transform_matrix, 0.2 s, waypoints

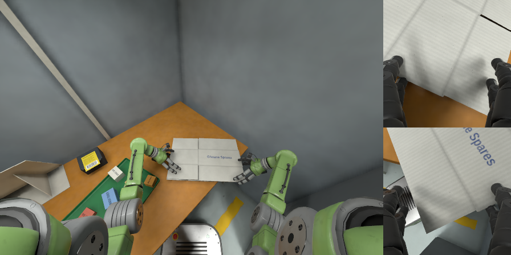R 429 -289 37, 12 58 -81, 88 -44 -19, 126, tips 18 -74 147, 18 74 147, -18 72 147, -18 -74 147. L 494 112 37, 9 -60 -79, -91 -37 18, 126, tips 18 74 147, 18 -74 147, -18 -73 147, -18 74 147. Base. Head 0 48. Camera 112 -1 779, 67 0 -74, 0 -100 0
right matrix: 0.465 0.877 0.121 0.429 0.684 -0.443 0.580 -0.289 0.562 -0.187 -0.805 0.037; gripper: 0.126; thumb: 0.018 -0.074 0.147; index: 0.018 0.074 0.147; middle: -0.018 0.072 0.147; ring: -0.018 -0.074 0.147
left matrix: 0.397 -0.914 0.087 0.494 -0.710 -0.366 -0.601 0.112 0.581 0.177 -0.794 0.037; gripper: 0.126; thumb: 0.018 0.074 0.147; index: 0.018 -0.074 0.147; middle: -0.018 -0.073 0.147; ring: -0.018 0.074 0.147
base: 0.000 0.000 0.000
head: -0.002 0.837

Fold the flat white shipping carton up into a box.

right matrix: 0.434 0.897 0.083 0.398 0.712 -0.398 0.579 -0.296 0.552 -0.192 -0.811 0.035; middle: -0.018 0.064 0.150
left matrix: 0.318 -0.948 -0.002 0.468 -0.749 -0.250 -0.613 0.103 0.581 0.197 -0.790 0.036; thumb: 0.018 0.075 0.147; middle: -0.018 -0.055 0.152
base: 0.000 -0.001 0.000
head: -0.019 0.825
